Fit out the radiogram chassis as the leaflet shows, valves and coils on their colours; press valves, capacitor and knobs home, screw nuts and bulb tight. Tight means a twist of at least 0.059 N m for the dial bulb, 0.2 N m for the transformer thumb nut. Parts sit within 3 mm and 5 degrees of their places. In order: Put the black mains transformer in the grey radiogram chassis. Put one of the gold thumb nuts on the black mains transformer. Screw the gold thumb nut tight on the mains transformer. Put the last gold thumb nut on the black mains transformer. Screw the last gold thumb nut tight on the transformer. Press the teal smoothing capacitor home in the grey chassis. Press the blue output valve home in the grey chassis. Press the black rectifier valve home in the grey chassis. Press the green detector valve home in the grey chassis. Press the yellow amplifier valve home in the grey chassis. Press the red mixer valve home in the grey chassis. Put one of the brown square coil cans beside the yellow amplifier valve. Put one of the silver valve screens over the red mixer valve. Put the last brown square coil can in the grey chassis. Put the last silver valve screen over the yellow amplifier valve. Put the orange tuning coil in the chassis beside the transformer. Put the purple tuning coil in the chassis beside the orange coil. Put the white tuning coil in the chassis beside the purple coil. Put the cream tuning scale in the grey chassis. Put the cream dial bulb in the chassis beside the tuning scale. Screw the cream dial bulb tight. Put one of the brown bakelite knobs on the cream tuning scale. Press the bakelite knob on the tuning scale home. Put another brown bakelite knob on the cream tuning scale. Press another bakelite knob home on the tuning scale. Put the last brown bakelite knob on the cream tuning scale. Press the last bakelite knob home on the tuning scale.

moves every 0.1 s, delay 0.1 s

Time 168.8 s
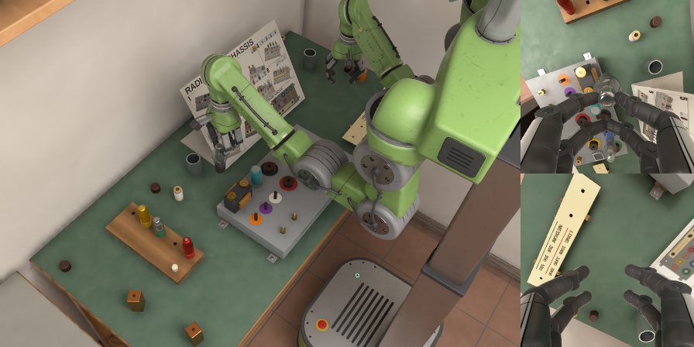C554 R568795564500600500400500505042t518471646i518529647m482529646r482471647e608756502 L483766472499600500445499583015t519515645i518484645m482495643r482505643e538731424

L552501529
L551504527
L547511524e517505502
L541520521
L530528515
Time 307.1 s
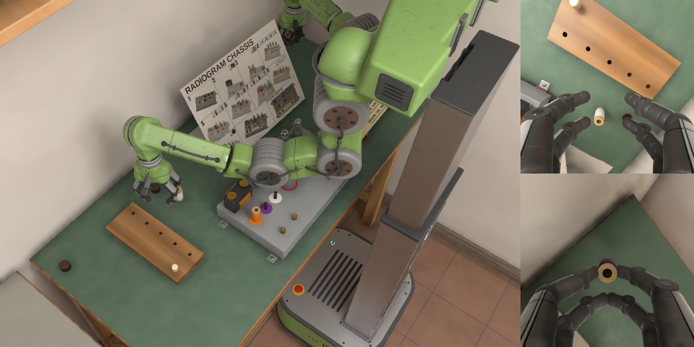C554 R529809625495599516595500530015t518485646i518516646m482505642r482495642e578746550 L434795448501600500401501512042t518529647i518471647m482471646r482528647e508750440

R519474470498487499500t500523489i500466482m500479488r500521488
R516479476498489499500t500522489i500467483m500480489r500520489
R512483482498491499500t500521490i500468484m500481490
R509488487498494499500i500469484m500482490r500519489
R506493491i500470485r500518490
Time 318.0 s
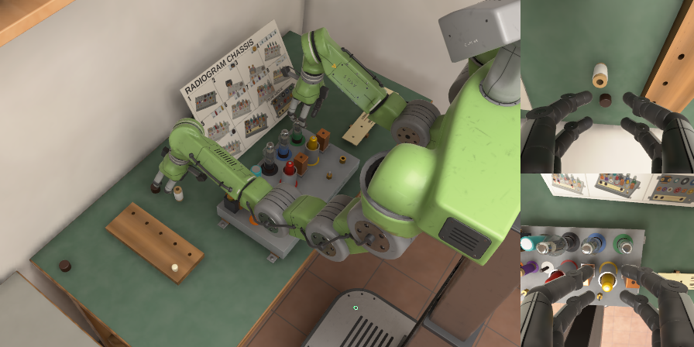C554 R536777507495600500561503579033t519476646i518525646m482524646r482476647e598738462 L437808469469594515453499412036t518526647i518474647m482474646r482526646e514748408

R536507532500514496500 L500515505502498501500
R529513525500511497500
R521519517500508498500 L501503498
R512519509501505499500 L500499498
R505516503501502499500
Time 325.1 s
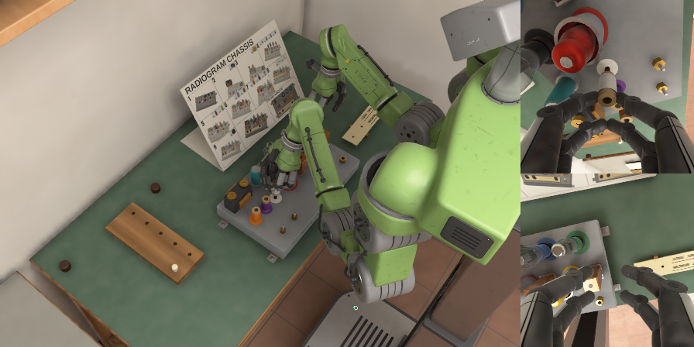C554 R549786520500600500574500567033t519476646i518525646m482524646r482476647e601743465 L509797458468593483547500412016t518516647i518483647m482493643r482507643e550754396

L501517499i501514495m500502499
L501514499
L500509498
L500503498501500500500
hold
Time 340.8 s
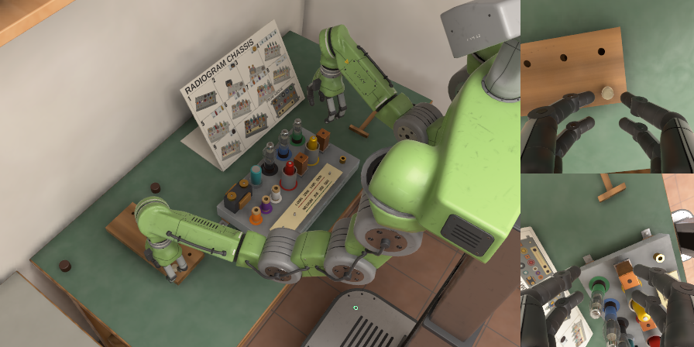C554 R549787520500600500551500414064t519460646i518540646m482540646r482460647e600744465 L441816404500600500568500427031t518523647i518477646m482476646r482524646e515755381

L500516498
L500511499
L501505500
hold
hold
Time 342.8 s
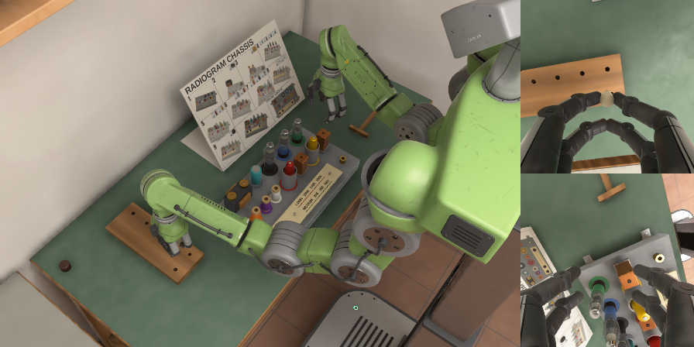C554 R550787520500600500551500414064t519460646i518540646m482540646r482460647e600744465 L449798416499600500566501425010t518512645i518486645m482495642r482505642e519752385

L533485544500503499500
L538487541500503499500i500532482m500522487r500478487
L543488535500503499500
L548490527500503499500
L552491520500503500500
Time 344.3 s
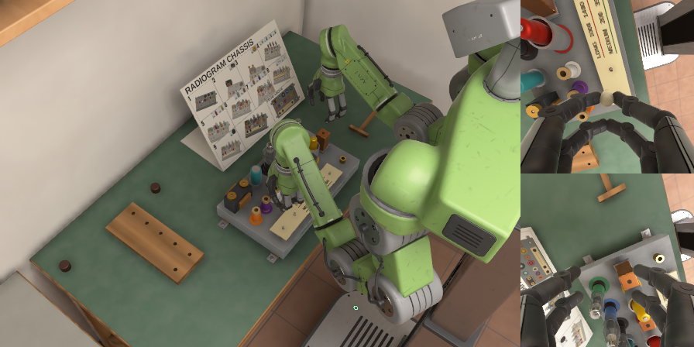C554 R550787520500600500551500414064t519460646i518540646m482540646r482460647e600744465 L521789439499600500556501417010t519512646i518486646m482495642r482505642e554755375

L515517499
L507514499
L502509499
hold
hold
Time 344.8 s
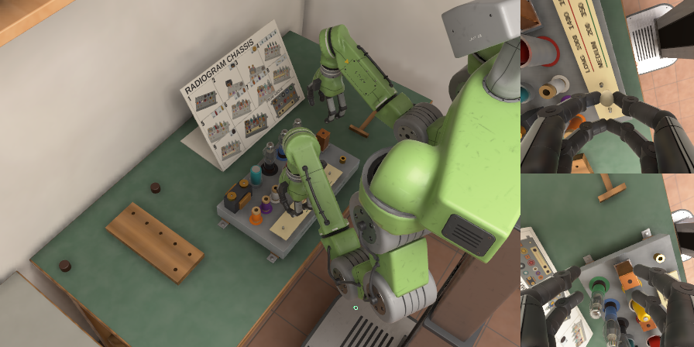C554 R549787520500600500551500414064t519460646i518540646m482540646r482460647e600744465 L524795439500600500556500417010t519512646i518486646m482495642r482505642e555760373

hold
hold
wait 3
B500497500
B500489500
L501499499 B501477500
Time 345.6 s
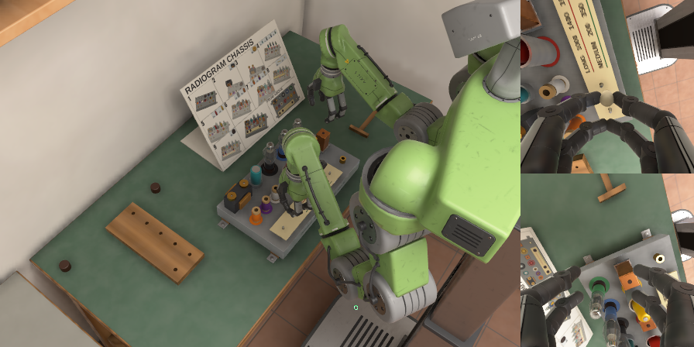C554 R550787520500600500551500414064t519460646i518540646m482540646r482460647e600744465 L525795439500600500556500417010t519512646i518486646m482495642r482505642e556760374

B501465500
B502454500
B502446499
B502442499
L501500500 B502442499
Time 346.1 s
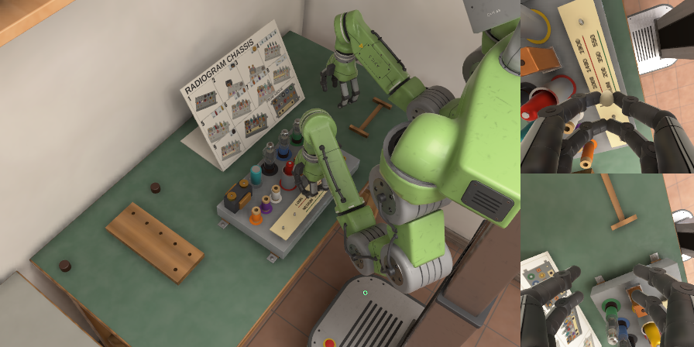C554 R562787538500600500550500414064t519460646i518540646m482540646r482460647e611744481 L537795457500600500556500417010t519512646i518486646m482495642r482505642e566760389

B502444500
Lt499479490i501530484m500520489 B502448500
Li501530484 B501456500
Li501530484 B501466500
Li501530485r500480489 B501478500
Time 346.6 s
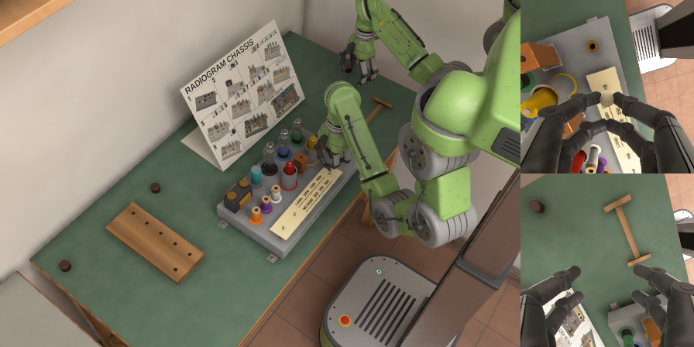C554 R579787561500600500550500414064t519460646i518540646m482540646r482460647e629744505 L553795480500600500556500417010t518512646i518486646m482495642r482505642e584760413

Lt500480490i501529485m500519489r500481489 B501490500
Lt500481490i501528485m500518490r500482490
Li501528485
Lt500482491i501527486m500517491r500483491
Li501527487
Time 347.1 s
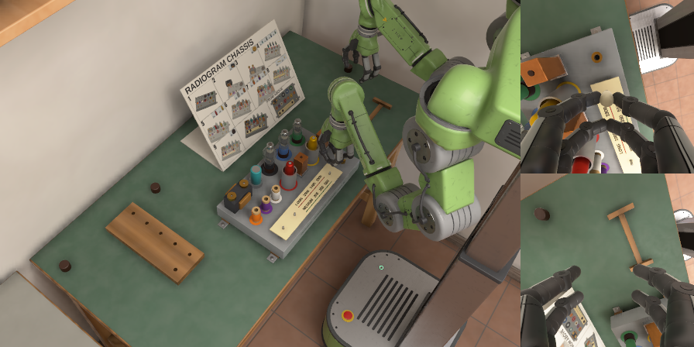C554 R579786561500600500551500414064t519460646i518540646m482540646r482460647e630744507 L554795480500600500556500417010t518512646i518486646m482495642r482505643e585760416

Li501527487
Li501527487
Li501527487
Li501526487m500516491
hold
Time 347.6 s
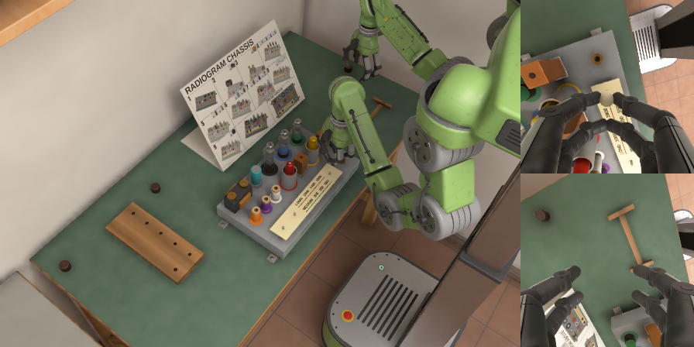C554 R580787563500600500550500414064t519460646i518540646m482540646r482460647e630744508 L554795482500600500556500417010t518512646i518486646m482495642r482505643e585760416

hold
L509505511500501500500i501526487r500484491
L518511523i501526487
L519515525500502500500i501526487
L513515518i501526487
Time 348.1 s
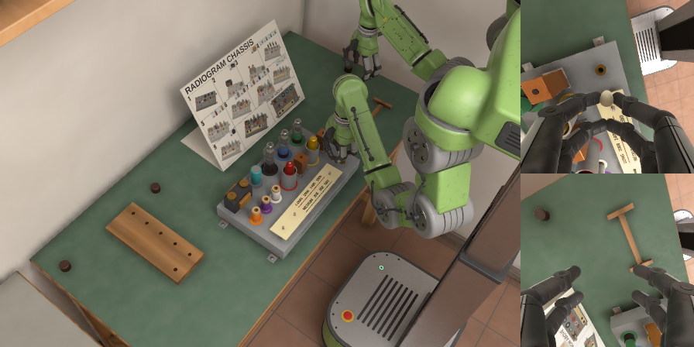C554 R580787562500600500550500414064t519460646i518540646m482540646r482460647e630744507 L559799488500600500555500416010t518512646i518486646m482495642r482505643e584762420

L507514510
L504511503
L502506499
hold
L500499499501500500500
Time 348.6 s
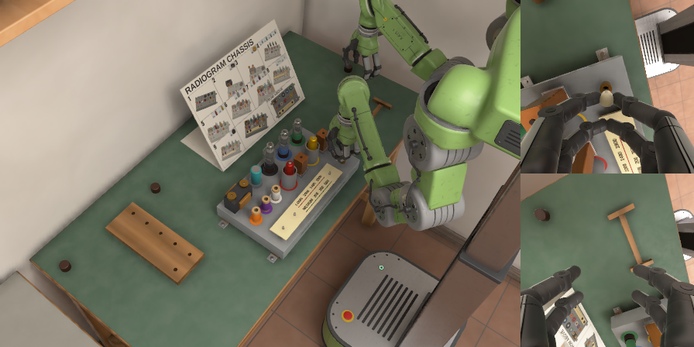C554 R580787562500600500550500414064t519460646i518540646m482540646r482460647e630744507 L561804491500600500554500416010t518512646i518486646m482495642r482505643e584765421

Le500489498
hold
hold
L500502499
L500504500
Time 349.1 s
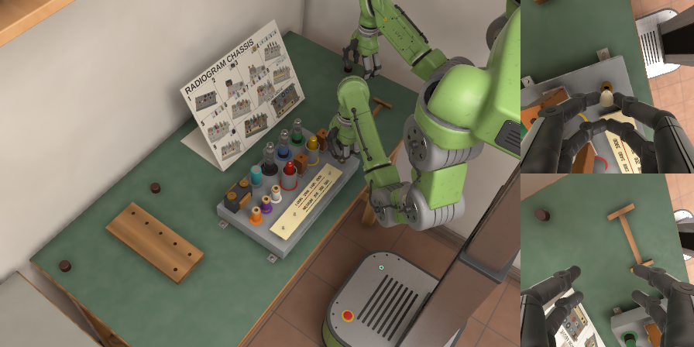C554 R580787562500600500550500414064t519460646i518540646m482540646r482460647e630744507 L561804491500600500554500416010t518512646i518486646m482495642r482505643e584765421

L500506500
L500507500
L500508499
L500506499
L500504499
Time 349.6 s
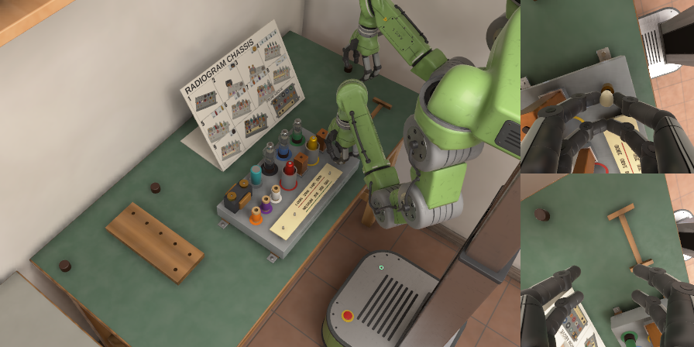C554 R580787562500600500550500414064t519460646i518540646m482540646r482460647e630744507 L561808492500600500554500416010t518512646i518486646m482495642r482505643e584767421

L500503499
L500502499
hold
hold
L498501503500522500500
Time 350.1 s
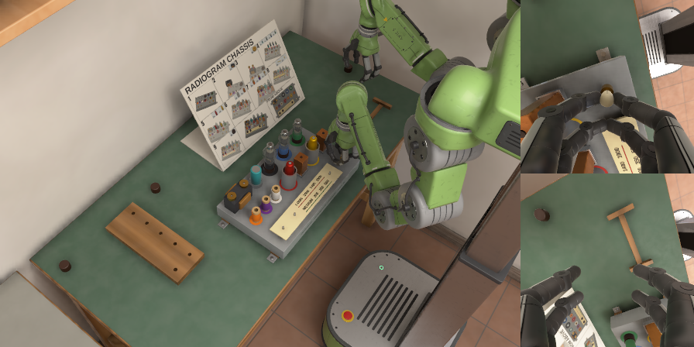C554 R580787562500600500550500414064t519460646i518540646m482540646r482460647e630744508 L561808492500600501554500416010t518512646i518486646m482495642r482505643e584767421

L497500506500545500500
L498500508500557500500
L499500509500558501500i500527486m500517490r500482490
L502500509500558501500
L503500508500559501500
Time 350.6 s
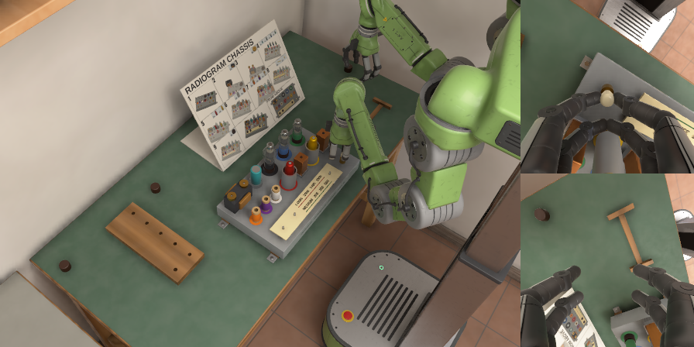C554 R580787562500600500550500414064t519460646i518540646m482540646r482460647e630744508 L560809495500600500467500406010t518513646i518486646m482495642r482505643e583764424

L505500507500558500500
L506500506501558500500
L508500504501558500500
L508500502501558500500
L509500501500558500500
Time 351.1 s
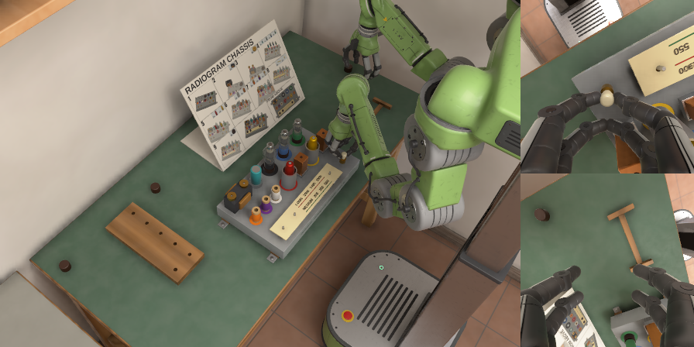C554 R580787562500600500550500414064t519460646i518540646m482540646r482460647e630744508 L563809498500600500402500479010t518512646i518486646m482495642r482505643e584761426

L509500499500558500500
L509500497501558500500
L508500495501558500500
L507500494500558500500
L506500492500558500500
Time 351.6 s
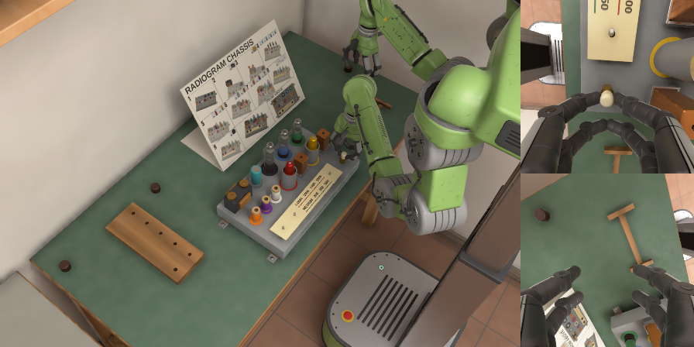C554 R580787562500600500550500414064t519460646i518540646m482540646r482460647e630744508 L568809497500600500431500573010t518512646i518486646m482495642r482505643e585759423

L504500491500557500500
L502500491501558500500
L500500490500558500500
L499500490500558500500
L497500491500558500500t501481490m500518490
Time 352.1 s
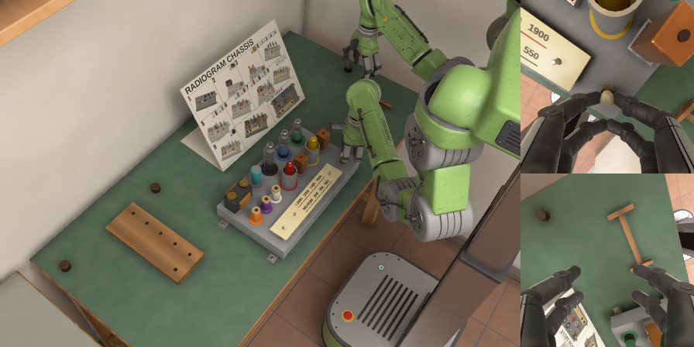C554 R580787562500600500550500414064t519460646i518540646m482540646r482460647e630744508 L569809493500600500526500597010t518512646i518486646m482495642r482505643e586755418

L495500491500558500500
L493500492500558500500
L492500494500558500500
L491500496500557500500t500480490i500528486
L491500497500554500500m500519489r500481489
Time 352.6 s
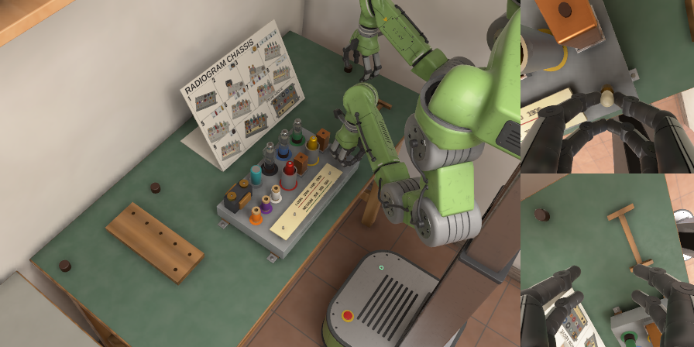C554 R580787562500600500550500414064t519460646i518540646m482540646r482460647e630744508 L566809490500600500596500529010t518513646i518486646m482495642r482505643e586751416

L494500498500535500500i500528485
L497500499500514500500
hold
hold
Lt500484493i500521490m500514493r500485492
L499501499t500495498i500508497m500505498r500495498
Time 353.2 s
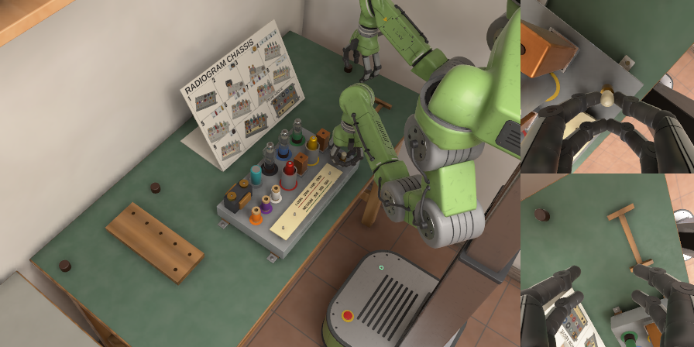C554 R580787562500600500550500414064t519460646i518540646m482540646r482460647e630744508 L564809490500600500600500497012t518514646i518486646m482494643r482506643e586750416

Lt500501500i500499500m500499500r500501500
L500500499500496500500t500501500r500501500
L504500500500477500500t500501500i500498500m500499500r500501500
L507500501500456500500t500501500i500497500m500498500r500502500
L508500502500444501500t500502499i500497500m500497500r500503500
L508499503500442500500t500502499
L508499505500442500500
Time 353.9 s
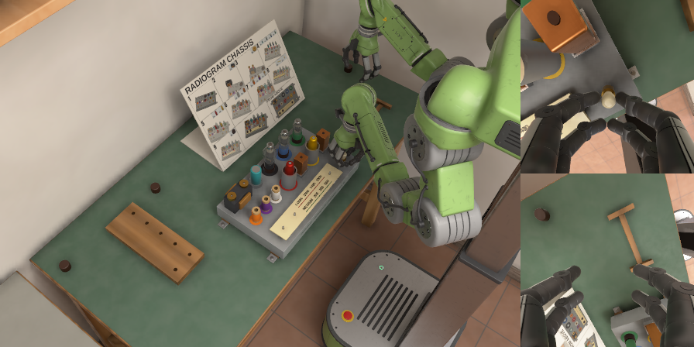C554 R580787562500600500550500414064t519460646i518540646m482540646r482460647e630744508 L566809491500600500584500554019t518517646i518483646m482491643r482509643e586753416

L506499506500442500500t500501500m500495501r500505501
L504500507500442500500t500501501i500499501m500493503r500507503
L503500507500442500500m500493503r500507503
L501499508500443500500m500495502r500505502
L499499508500443500500i500499500m500497501
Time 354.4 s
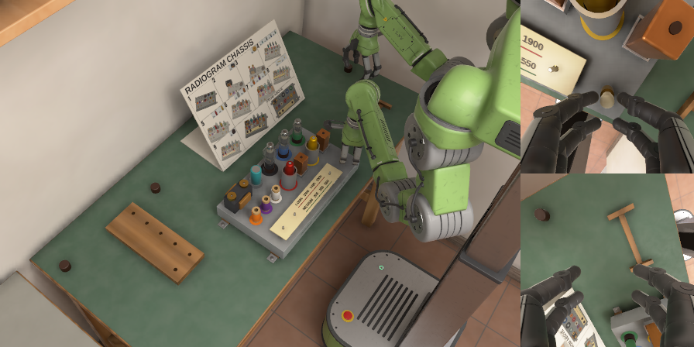C554 R580787562500600500550500414064t519460646i518540646m482540646r482460647e630744507 L569809494500600500497500600022t518519647i518481647m482483646r482517646e586757420

L497499507500442500500r500502500
L496500506500442500500
L495500505500442500500m500499500
L493499504500442500500
L492499502500443500500
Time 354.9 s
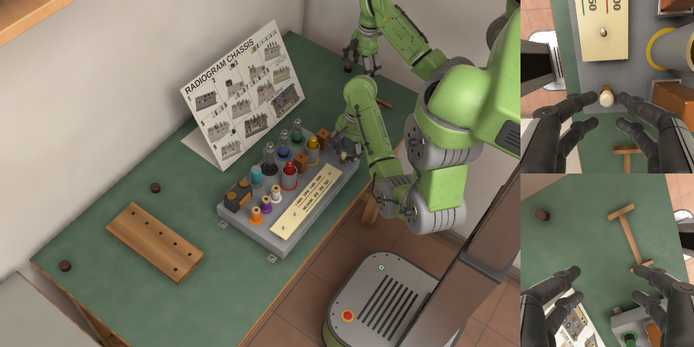C554 R580787562500600500550500414064t519460646i518540646m482540646r482460647e630744507 L566809498500600500414500550023t518519647i518480647m482481646r482519646e584761425

L491499501500443500500
L491500498500442500500
L492500497500442500500
L493500495500442500500
L493499494500442500500
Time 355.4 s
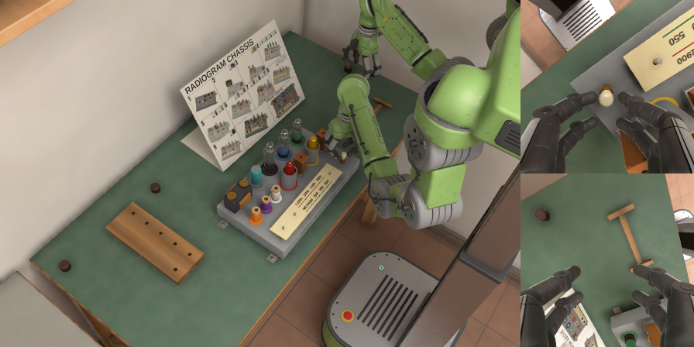C554 R580787562500600500550500414064t519460646i518540646m482540646r482460647e630744507 L562809498500600500412500453023t518519647i518480647m482481646r482519646e583764426

L495499493500443500500
L496500492500443500500
L498500490499442500500
L499499490500442500500
L501499490500443500500
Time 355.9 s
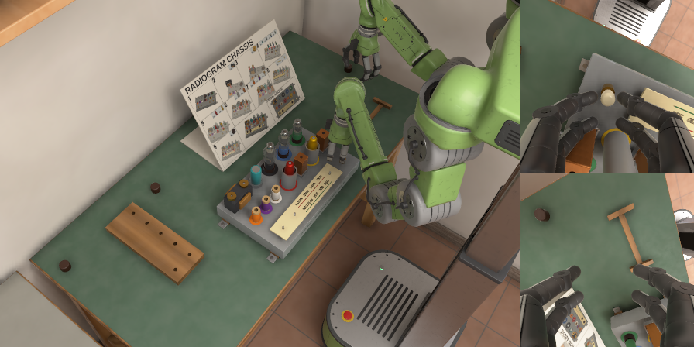C554 R580787562500600500550500414064t519460646i518540646m482540646r482460647e630744507 L560809494500600500494500400023t518519647i518480647m482481646r482519646e583767423

L503500490500442500500
L504500491499442500500
L506500493500446500500
L504499496500465500500
hold
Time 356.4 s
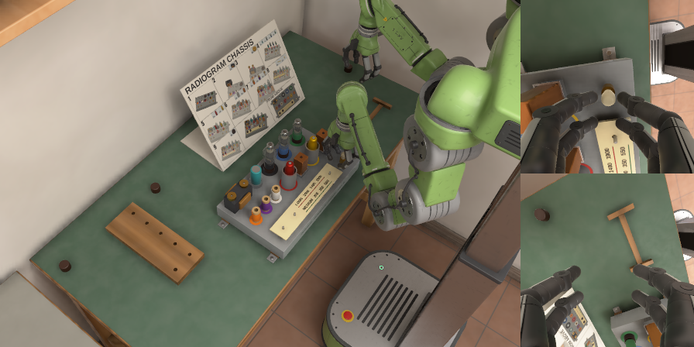C554 R580787562500600500550500414064t519460646i518540646m482540646r482460647e630744507 L562809491500600500579500439023t518519647i518480647m482481646r482519646e584769420

hold
L500500499
Lt500497500i500503500m500502500r500498500
Lt500495500i500505500m500504500r500496500
Lt500495500i500505500m500504500
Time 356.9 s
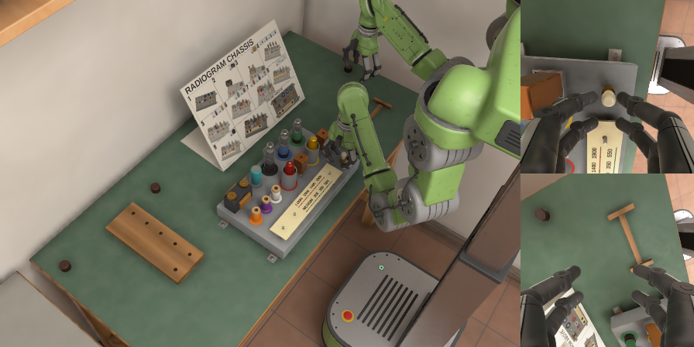C554 R580787562500600500550500414064t519460646i518540646m482540646r482460647e630744507 L562809491500600500582500443018t518517647i518483647m482482646r482518646e584769421

Lt500499500i500505500m500504500r500496500
Li500504500m500504500r500496500
Lt500493498i500507497m500507498r500494498
Lt500482492i500523489m500521490r500479490
Lt500473485i500534478m500532480r500468480
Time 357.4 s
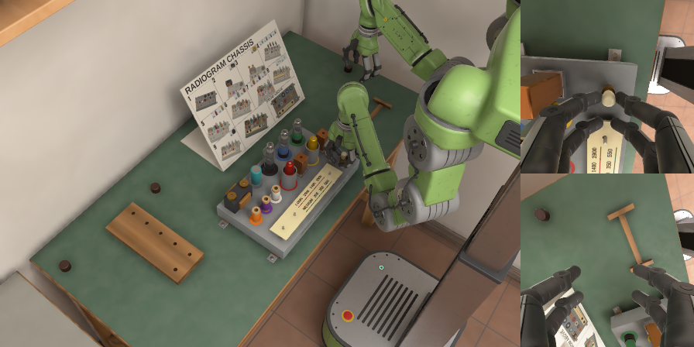C554 R580787562500600500550500414064t519460646i518540646m482540646r482460647e630744507 L562809491500600500582500443011t518515647i518487646m482494643r482507643e584769421

L500499499500503500500t500474486i500533480m500525484r500475484
L498499502500522500500t500475488i500532482m500522487r500478487
L496499504500543500500t500476489r500479488
L495499506501555500500t500477489i500531483m500521488
L497499507501558500500i500530484m500520489r500480489
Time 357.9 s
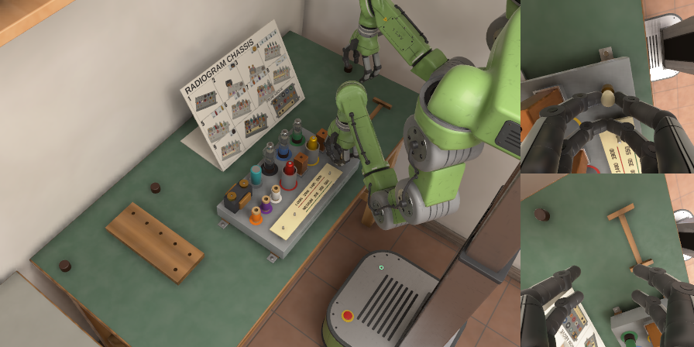C554 R580787562500600500550500414064t519460646i518540646m482540646r482460647e630744507 L560809492501600500545500411010t519513646i518487646m482495642r482505642e584768422

L498499508501558500500t500479490i500529485m500518490r500482490
L500499508500558500500t500480490i500527486m500517491r500483491
L502499508500558500500t500481491i500526487m500516492r500484492
L504499507501558500500t500482491i500525487m500515492r500485492
L505499506501557500500t500482492i500525488m500514493r500486493
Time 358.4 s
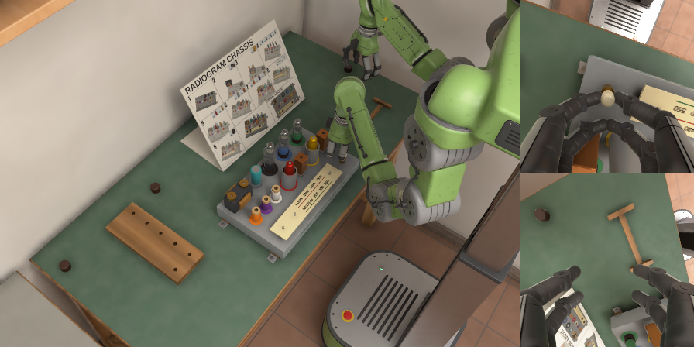C554 R580787562500600500550500414064t519460646i518540646m482540646r482460647e630744507 L561809497500600500447500415010t519513646i518487646m482495643r482505643e583765425

L506499505501557500500t499483492i500524488
L507500503500558500500
L508500502500558500500i500523489m500513494r500487494
L508499500500558500500
L508499499501558500500t500484493
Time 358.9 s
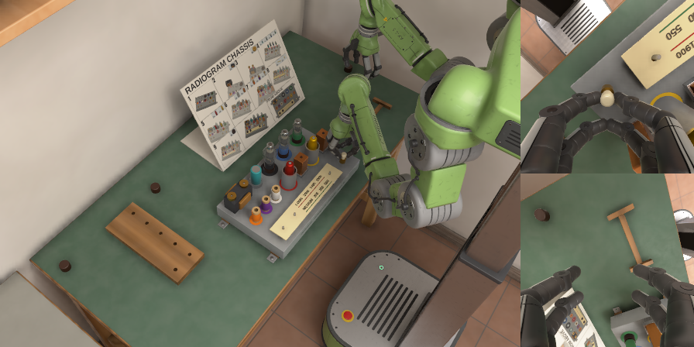C554 R580787562500600500550500414064t519460646i518540646m482540646r482460647e630744508 L564809499500600499400500501011t518513646i518486646m482495643r482506643e584763426

L508500497501557500500r500488494
L508499495501557500500t500485494i500523490m500512494
L507499493500558500500t500486494i500522490m500511494r500489494
L505500492500558500500i500521490m500510495r500490495
L504500491500558500500t500487494i500520491m500509495
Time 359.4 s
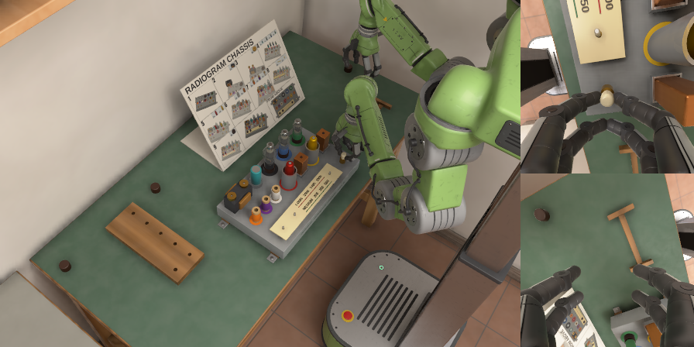C554 R580787562500600500550500414064t519460646i518540646m482540646r482460647e630744508 L568809497500600500448500585011t518513647i518486647m482495643r482506643e585760423

L502500491500558500500i500519492m500508496r500491496
L500500490500558500500t500488495r500492496
L499500490500557500500
L497500491500557500500
L495500491500558500500
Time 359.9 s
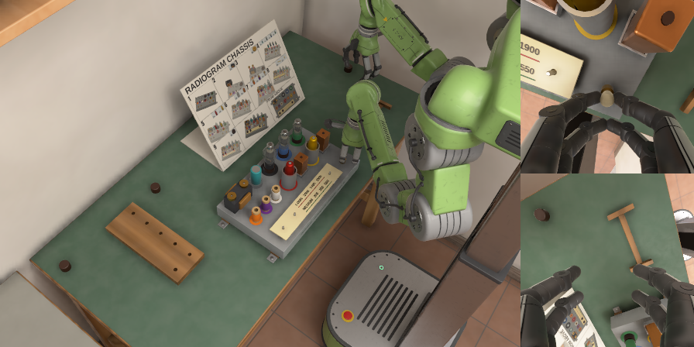C554 R580787562500600500550500414064t519460646i518540646m482540646r482460647e630744508 L568809492500600500545500589011t518513647i518486647m482494643r482506643e586757418

L493500492500558500500
L492500494500558500500
L492500496500558500500
L492500497500554500500
L494500498500535500500
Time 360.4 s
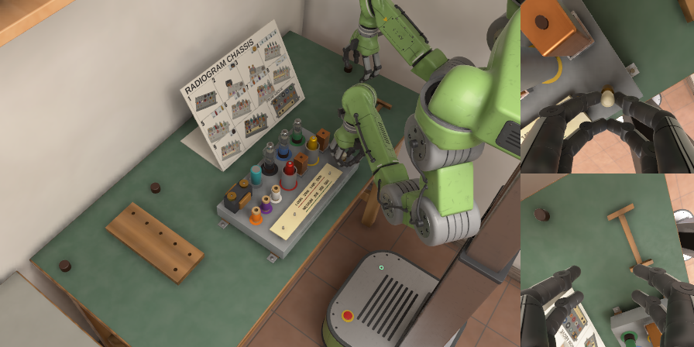C554 R580787562500600500550500414064t519460646i518540646m482540646r482460647e630744508 L565809490500600500600500510011t518514647i518487647m482494643r482506643e586753416

hold
L500500499500502500500
hold
L500500499t500490496i500513494m500506497r500494497
Lt500497499i500505498m500502499r500498499
L500501499t500501500i500499500m500499500r500501500
Lt500501500i500499500m500499500r500501500
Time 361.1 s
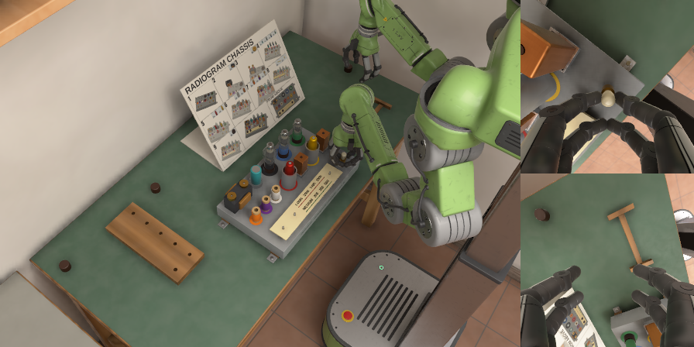C554 R580787562500600500550500414064t519460646i518540646m482540646r482460647e630744508 L564809490500600500600500497013t518515647i518486647m482493644r482507643e586753416

L501500499500496500500t500501500i500498500m500498500r500502500
L504499500500477500500t500502500i500498500m500498500r500502500
L507499501500456500500t500504500i500495500m500494501r500506501
L509499502500444500500t500504499i500496500m500492502r500508502
L508499503500442500500t500502499m500492502r500508502
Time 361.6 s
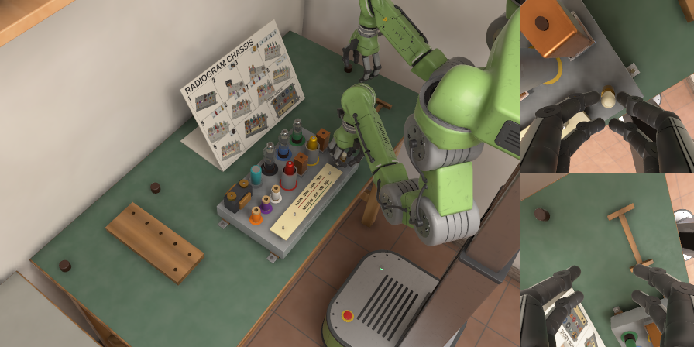C554 R580787562500600500550500414064t519460646i518540646m482540646r482460647e630744508 L566809490500600500589500546022t518520647i518481647m482487644r482513644e586755416

L507499505500442500500m500494502r500506502
L506500506500442500500t500499500m500496501
L504500507500442500500r500502501
L503499508500442500500
L501499508500442500500r500501500
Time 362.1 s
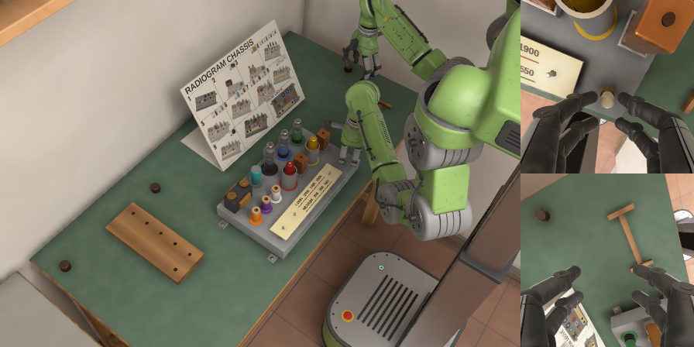C554 R580787562500600500550500414064t519460646i518540646m482540646r482460647e630744507 L569809494500600500506500600023t518520647i518480647m482481646r482519647e586759420

L499499508500442500500
L497500507500442500500
L495499506500442500500
L494500504500442500500
L493499504500442500500
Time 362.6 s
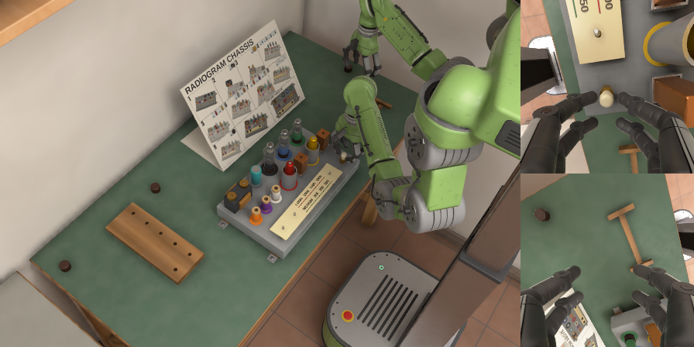C554 R580787562500600500550500414064t519460646i518540646m482540646r482460647e630744507 L567809498500600500418500557023t518519647i518480647m482481646r482519646e584762424

L492500502499441500500
L491499501500442500500
L492500498500442500500
L492499497500442500500
L493500495500442500500
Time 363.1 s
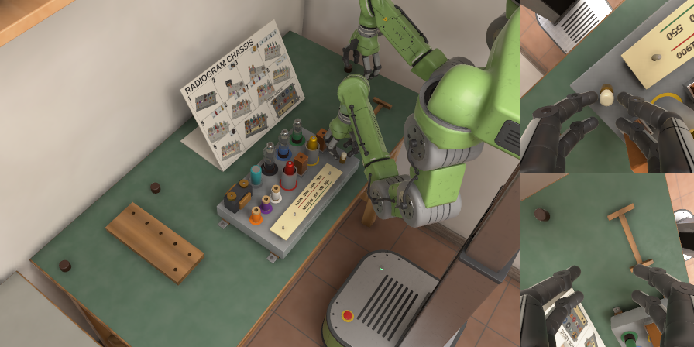C554 R580787562500600500550500414064t519460646i518540646m482540646r482460647e630744507 L562809498501600500409501459023t518519647i518480647m482481646r482519646e583765426

L493499493500442500500
L495500491499442500500
L496500491499442500500
L498500491500442500500
L500499491500442500500
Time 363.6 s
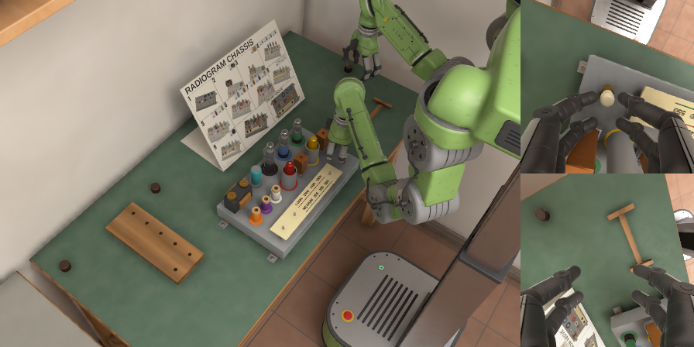C554 R580787562500600500550500414064t519460646i518540646m482540646r482460647e630744507 L560809495500600500488500401023t518519647i518480647m482481646r482519646e583767424

L502500490500442500500
L502500491500445500500
L502500494500465500500
L501499497499486500500
hold
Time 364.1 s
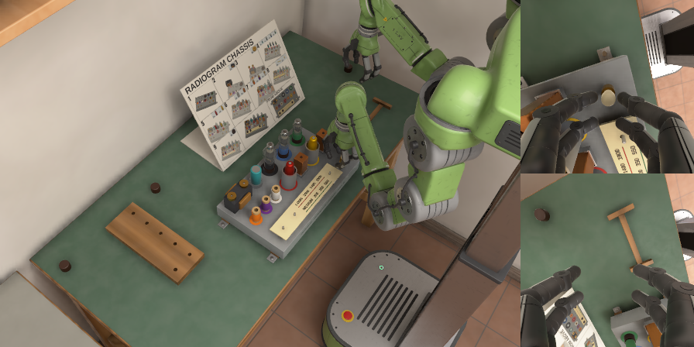C554 R580787562500600500550500414064t519460646i518540646m482540646r482460647e630744507 L560809492500600500557500418023t518519647i518480647m482481646r482519646e584769422

L501500499500500500500
hold
hold
Lt500497500i500503500m500502500r500498500
Lt500495500i500505500m500504500r500495500
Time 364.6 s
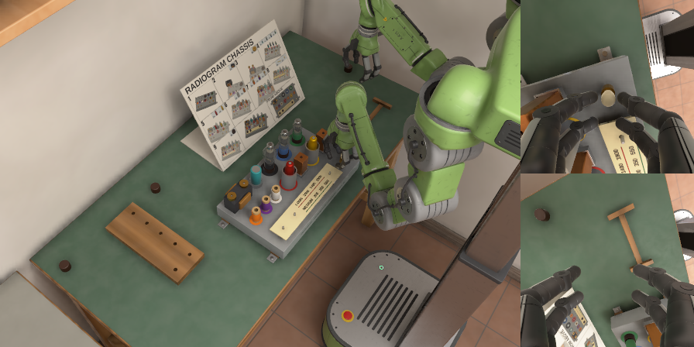C554 R580787562500600500550500414064t519460646i518540646m482540646r482460647e630744507 L561809492500600500557500418022t518519647i518481647m482481646r482519646e584769422

Lt500495500i500505500
Lt500495500i500505500m500504500r500495500
Lt500501500i500505500m500504500r500495500
Lt500501499i500500499m500504500
Lt500497499i500502499m500501500r500499500
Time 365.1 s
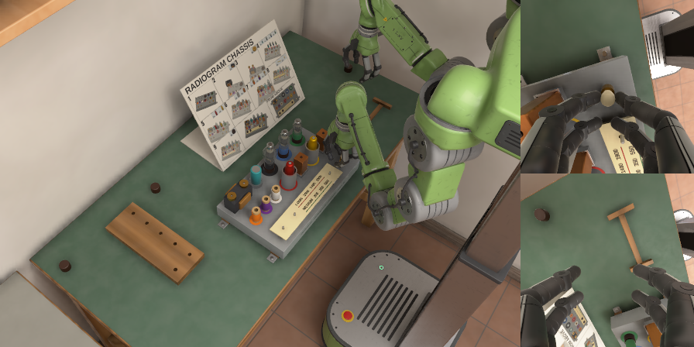C554 R580787562500600500550500414064t519460646i518540646m482540646r482460647e630744507 L561809492500600500557500418015t518516647i518485647m482487646r482512647e584769422

Lt500484494i500520491m500517492r500483492
Lt500472486i500537478m500533480r500467479
Lt500466479i500545467m500538471r500462470
L500499500500504500500t500469482i500542471m500532477r500467476
L499499503500522500500t500471483i500540473m500530479r500469478
